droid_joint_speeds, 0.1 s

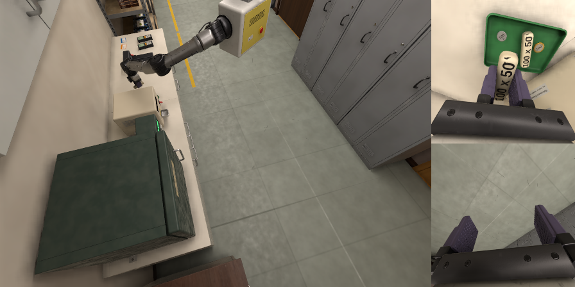R joints 34 66 -42 97 71 -87 6, 465 -474 233, -1 1 -100, 27 -96 -1, 94. L joints 54 61 -65 54 80 -76 -101, 511 632 186, -3 0 -100, -100 3 3, 23. Torso joints 433. Base. Camera -699 1027 1161, 35 -35 -87, -75 -66 -4

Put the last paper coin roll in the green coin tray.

[0.00, 0.00, 0.00, 0.00, 0.00, 0.00, 0.00, 0.00, -0.16, -0.20, 0.00, -0.22, -0.03, 0.21, -0.03, 1.00, 0.000, 0.000, 0.000, 0.00]
